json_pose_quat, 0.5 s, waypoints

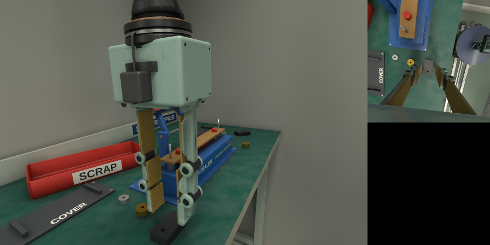R 579 194 60, 0 -2 -100, -100 0 0, 49. Camera 404 424 257, 52 -82 -23, -85 -53 -3
{"arm": {"position": [0.579, 0.194, 0.060], "rotation": [0.009, 0.706, -0.708, 0.007], "gripper": 0.049}}

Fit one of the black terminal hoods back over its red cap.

{"arm": {"position": [0.581, 0.197, 0.027], "rotation": [0.000, 0.706, -0.708, 0.001]}}
